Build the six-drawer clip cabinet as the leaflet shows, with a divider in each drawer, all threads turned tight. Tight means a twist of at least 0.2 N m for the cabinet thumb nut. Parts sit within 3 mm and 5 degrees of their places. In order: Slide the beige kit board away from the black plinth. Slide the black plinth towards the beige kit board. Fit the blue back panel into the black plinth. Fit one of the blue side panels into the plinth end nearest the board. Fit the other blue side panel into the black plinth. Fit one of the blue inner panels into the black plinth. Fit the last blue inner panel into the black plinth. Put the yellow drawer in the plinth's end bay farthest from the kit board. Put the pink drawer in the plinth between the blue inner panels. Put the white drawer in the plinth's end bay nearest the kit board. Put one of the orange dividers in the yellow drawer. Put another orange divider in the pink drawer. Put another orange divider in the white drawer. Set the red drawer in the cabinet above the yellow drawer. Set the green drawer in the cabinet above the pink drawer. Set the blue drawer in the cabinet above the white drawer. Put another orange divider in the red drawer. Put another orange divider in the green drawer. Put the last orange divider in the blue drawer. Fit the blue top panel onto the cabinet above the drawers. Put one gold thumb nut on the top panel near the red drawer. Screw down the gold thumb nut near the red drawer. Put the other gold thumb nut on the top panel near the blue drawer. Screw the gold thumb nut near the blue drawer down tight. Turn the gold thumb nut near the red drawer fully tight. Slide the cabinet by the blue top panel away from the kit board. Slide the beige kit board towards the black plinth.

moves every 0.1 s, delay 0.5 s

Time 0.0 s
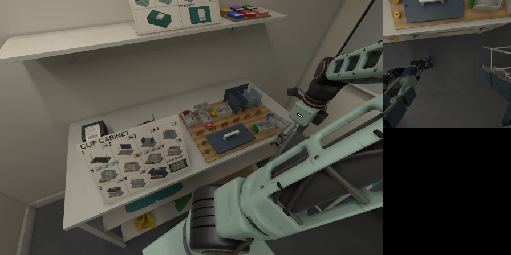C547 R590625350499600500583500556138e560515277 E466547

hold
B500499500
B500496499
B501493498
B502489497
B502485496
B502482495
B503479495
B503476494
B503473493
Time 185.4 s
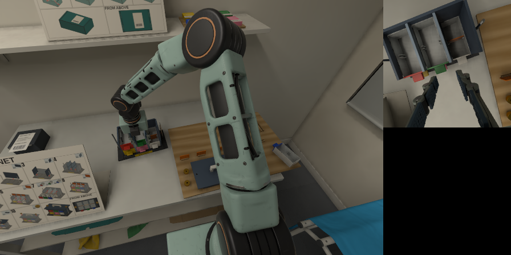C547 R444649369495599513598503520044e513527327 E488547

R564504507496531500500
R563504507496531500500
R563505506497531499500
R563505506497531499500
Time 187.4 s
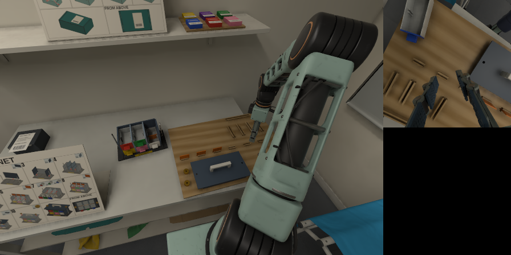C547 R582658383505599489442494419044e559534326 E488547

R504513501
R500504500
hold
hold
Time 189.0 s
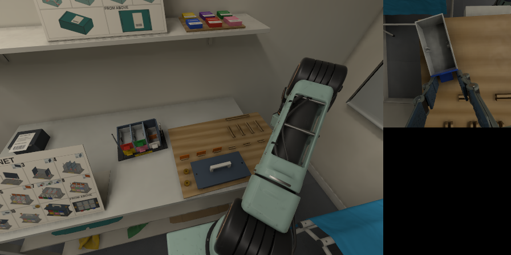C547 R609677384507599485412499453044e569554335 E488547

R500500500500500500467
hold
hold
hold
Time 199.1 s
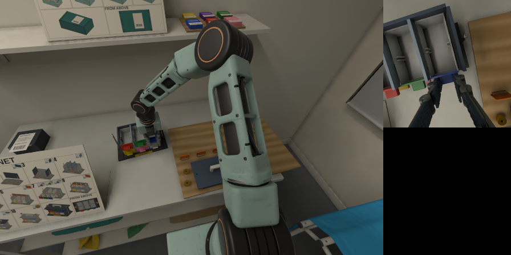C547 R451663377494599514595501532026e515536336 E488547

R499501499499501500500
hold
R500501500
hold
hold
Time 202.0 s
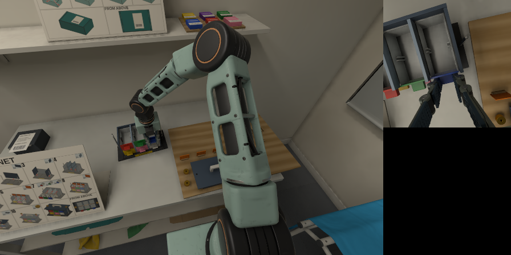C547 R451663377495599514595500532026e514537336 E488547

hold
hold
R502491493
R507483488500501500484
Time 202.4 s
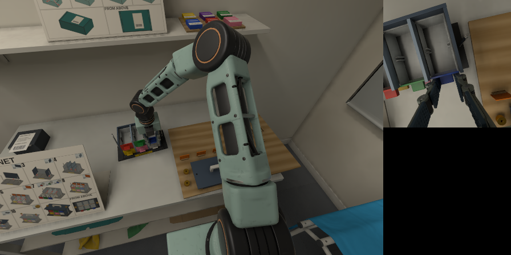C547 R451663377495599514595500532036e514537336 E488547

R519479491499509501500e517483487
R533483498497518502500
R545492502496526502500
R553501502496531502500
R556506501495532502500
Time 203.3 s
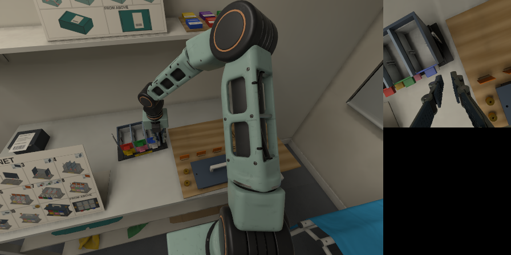C547 R467655374496599511600504502020e525526328 E488547

R555505501497532500500
R555505501497532499500e517499495
R555506501497532499500
R553508502497531500500
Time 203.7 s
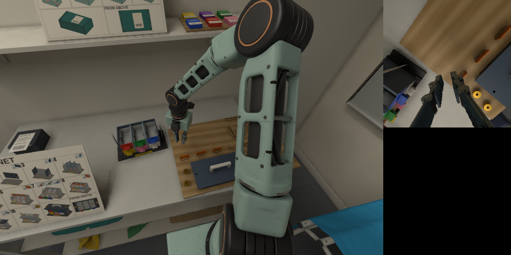C547 R494658375497600506586506450020e535524324 E488547

R547511502497528500500
R531516501498518499500
R514519500499508499500
R503513500500502499500
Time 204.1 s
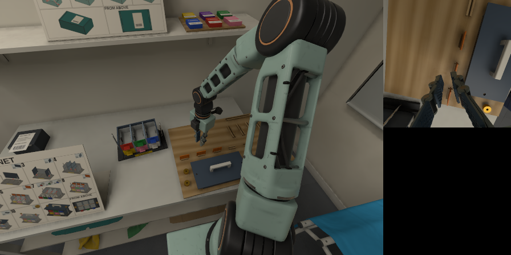C547 R518660375499600502553503415020e543523322 E488547

hold
R500500500
hold
R500501500
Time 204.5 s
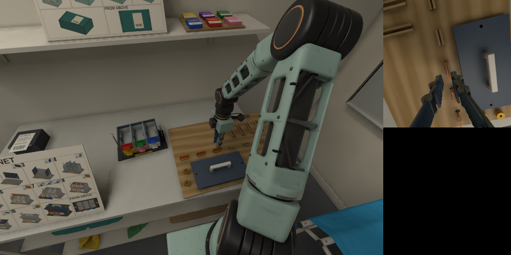C547 R531666376499600499527500404020e547527324 E488547

R500507500
R500513501500501500500
R500516501
R500515500
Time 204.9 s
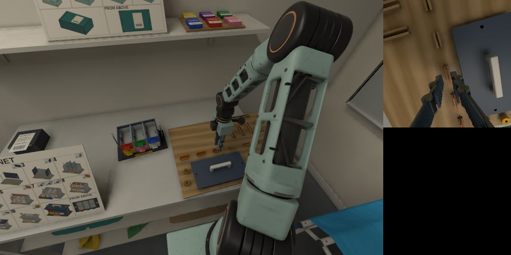C547 R532668376500600499526500404020e547527325 E488547

R500508500
hold
R500500500
R500500500500500500480
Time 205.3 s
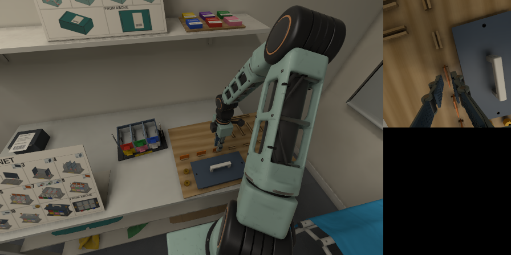C547 R532673376500600499525499403020e546530328 E488547

hold
hold
hold
hold
hold
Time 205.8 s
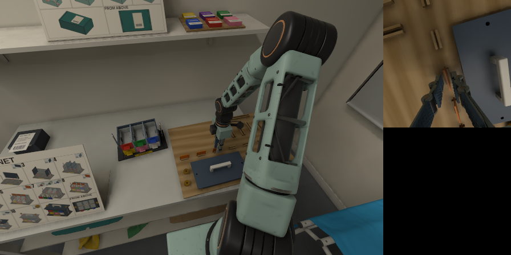C547 R532675376500600500525500403020e546531329 E488547

hold
hold
hold
hold
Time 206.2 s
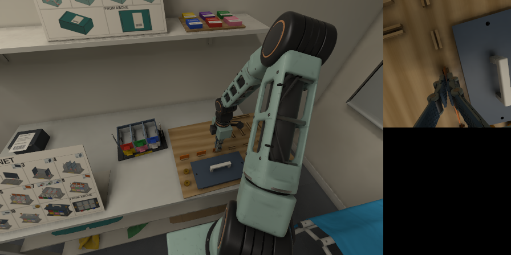C547 R532675376500600499525500403002e546531329 E488547

R500492500
R499484500e503491490
R497475500e502487486
R491471500500501500500e497484484
R471472502500503500500e485486489
R451478503500505500500e474490496
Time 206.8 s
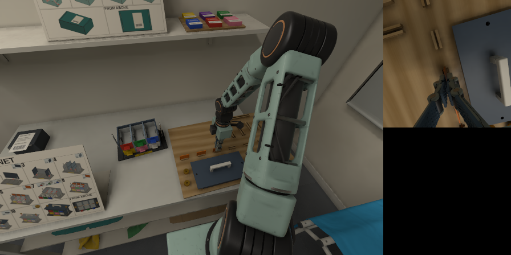C547 R532673376500600499525500403002e546530328 E488547

R439481504499507500500e467494500
R436483504499507500500e467497502
R436483504500507500500e469499502
R436483504501507500500
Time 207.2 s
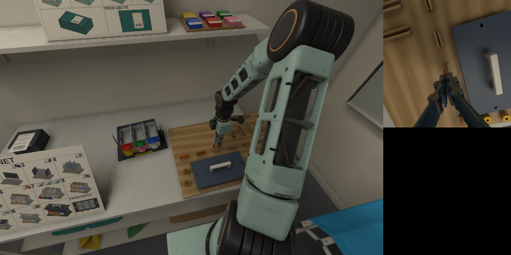C547 R529663376500600500524500403002e544524323 E488547

R438483504500507501500
R436483504500507501500
R436483505500507501500
R436483504500507500500e470509505
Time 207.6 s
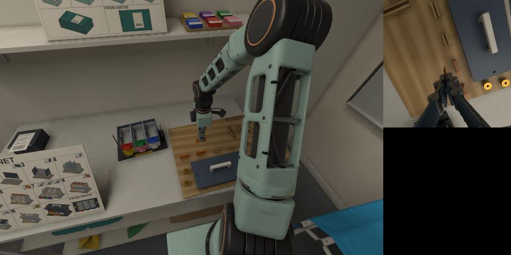C547 R503655378500600499515499401002e529522323 E488547

R438483504500507500500e471511506
R437483505501507501500e468513505
R436483504501507501500e466516504
R437484504500507501500
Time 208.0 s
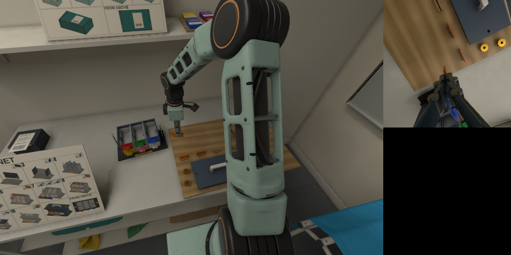C547 R475647379500600499504499400002e515524324 E488547

R438488504500507501500
R440495504501506501500
R451513503501505500500
R465529503501504500500
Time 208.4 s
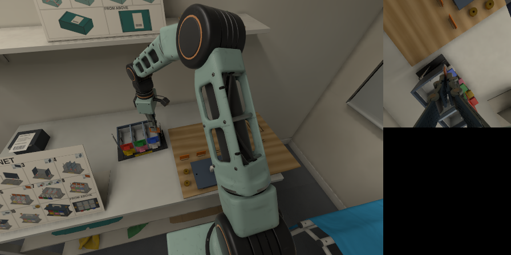C547 R448640381501600499493499400002e501531327 E488547

R481534503
R493528501
R499515500
R500505501500500501500
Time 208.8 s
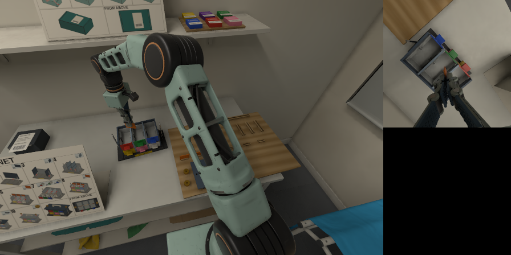C547 R422636383500600499483499401002e484543329 E488547

hold
R501500500
hold
R501502500
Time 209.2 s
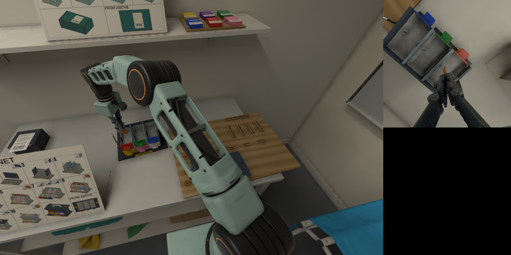C547 R414649383501600500481500402002e478551331 E488547

R502504500
R503505500500499500500
R502504501500496500500
R501503501500490500500e505503505
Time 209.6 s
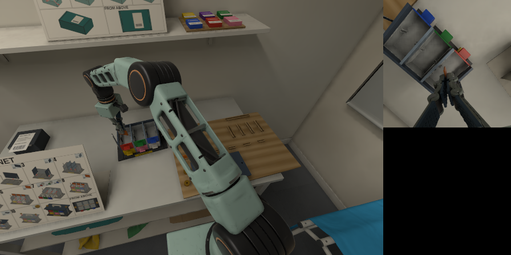C547 R414649384500600499480499402002e479551331 E488547

R500502500500484500500
R500501500500477500500
R499501500500473500500
R499502500500476500500
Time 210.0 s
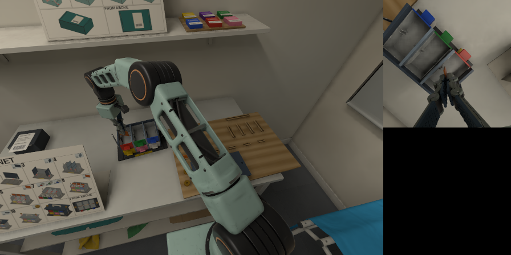C547 R415651384500600499483499401002e479551331 E488547

R500502500500482500500
R501503500500490500500
R500504500500496501500
R500505500
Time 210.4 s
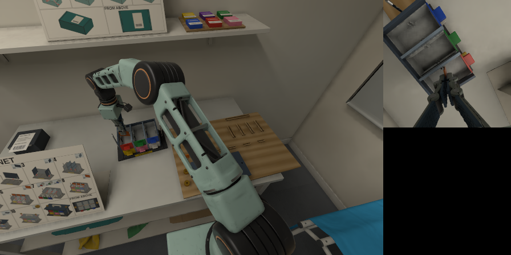C547 R415652384500600499515499401002e481553333 E488547

R500505500500500500500
R500506500
R500507500
R500506500
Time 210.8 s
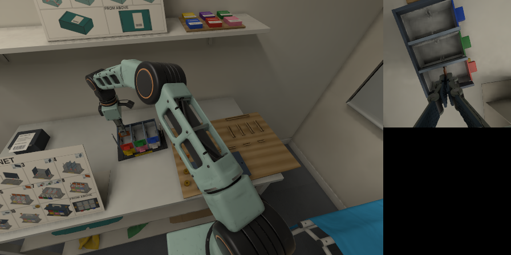C547 R415653384500600499532499405002e482553334 E488547

R500505500
R500505500
R500505499
R500505499
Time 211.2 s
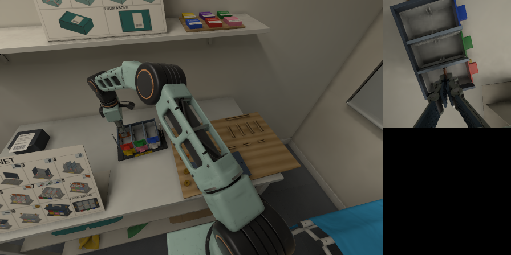C547 R415656384500600499532499405002e481555334 E488547

R500505500
R500506500
R500505500
R500503500
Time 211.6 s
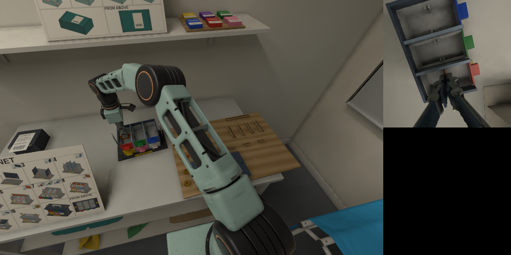C547 R415658384500600499532499405002e481555335 E488547

hold
hold
R500502500500500500510
hold
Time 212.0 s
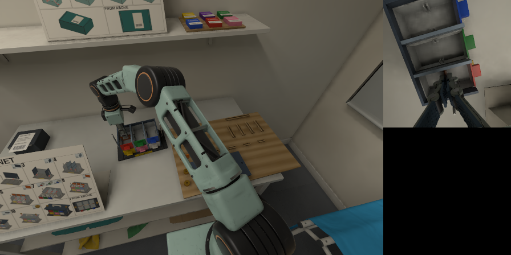C547 R415660383500600499532500405002e481556335 E488547

hold
hold
hold
hold
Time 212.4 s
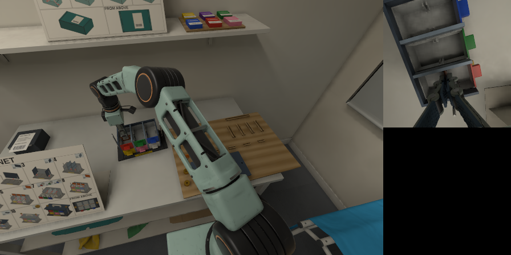C547 R415661383500600500532500405011e480557335 E488547

R500489500
R502478500500500500504
R514472498
R529474496e527469497
R546483494500501500500e537464497
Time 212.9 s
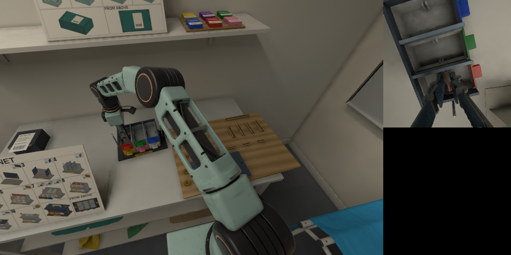C547 R415661383500600500532500405016e480557335 E488547

R558494493
R562500491499502500500
R563501491
R564501491499501499500
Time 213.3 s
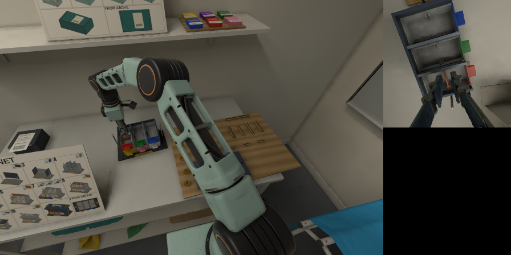C547 R421650383500600500532500405020e487547333 E488547

R563501491499501499500e536479489
R563501491499502499500e536481488
R563500491e534482486
R563500491499501499500e531484485
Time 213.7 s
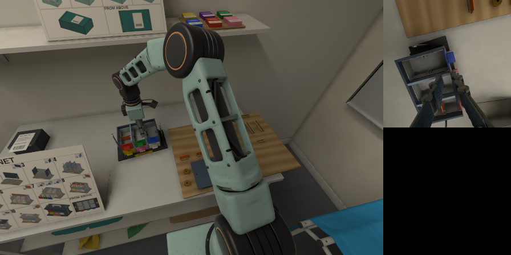C547 R451649379499600500530500405020e504532329 E488547

R563502491499501499500e530486485
R563507491500502499500e528490487
R559513492
R548527494
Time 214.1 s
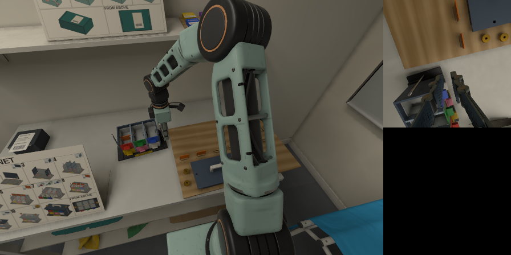C547 R475649375499600500528500404020e519523324 E488547

R533539496499501500500
R517539497
R507528499
R501515499
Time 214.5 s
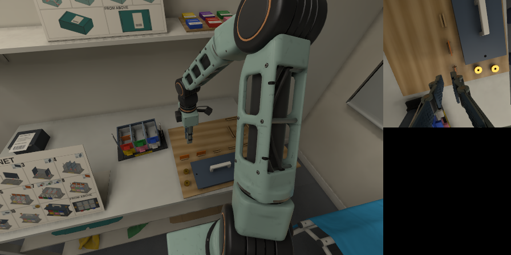C547 R502652371500600500526500404020e532518318 E488547

hold
hold
hold
R500506501
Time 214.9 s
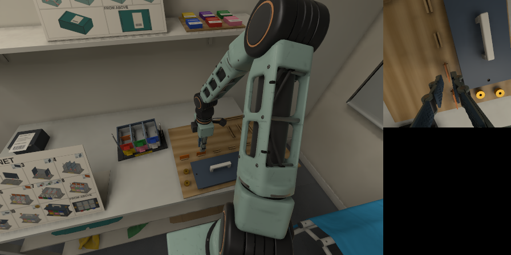C547 R511668370499600499526499403020e535525325 E488547

R500513501
R500516501
R499514500
R500508500
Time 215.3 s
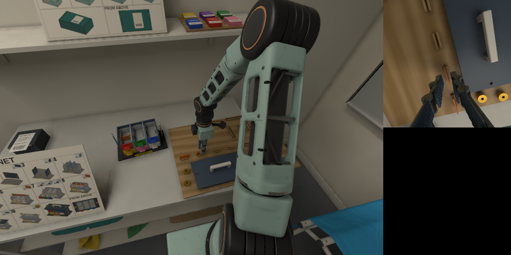C547 R511668370500600499526499403020e534525326 E488547

R500503500
R500500500
hold
R500500500500500500480
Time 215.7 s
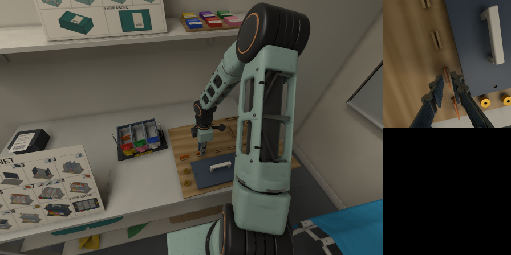C547 R511674370500600499526499403020e533529330 E488547

hold
hold
hold
hold
hold
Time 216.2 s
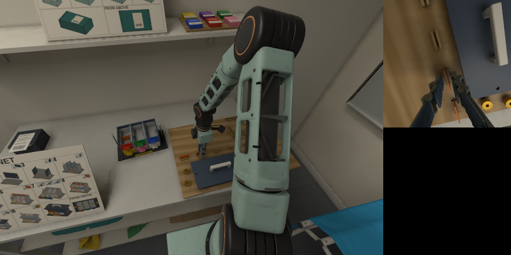C547 R511675370500600499526499403020e533529330 E488547

hold
hold
R500492500
R498484500
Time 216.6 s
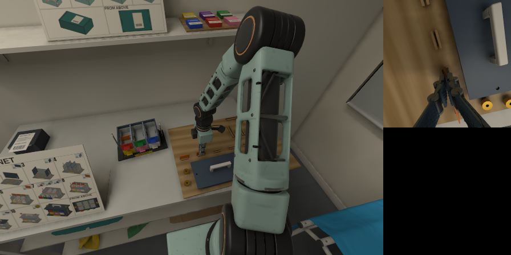C547 R511675370500600499526499403002e533529330 E488547

R490480502500502500500e499490490
R479480505500504500500e493492492
R463477509500506499500e483493494
R451472512500507500500
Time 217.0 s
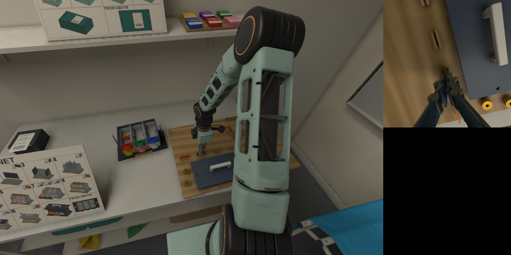C547 R511673370500600499526499403002e533529329 E488547

R444469513500508500500
R444470512500509500500
R443470513500509500500
R444470513500509501500
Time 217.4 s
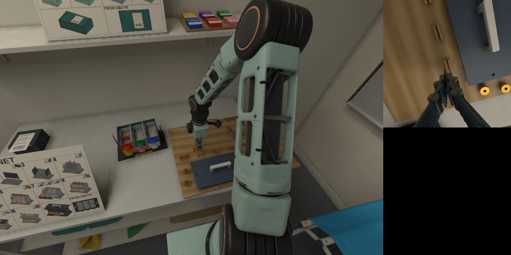C547 R502664372500600500520500402002e529525326 E488547

R444470513500509501500e477506502
R444470513500509500500e476509504
R444471513500509500500e473512505
R443473513501509501500e470515505
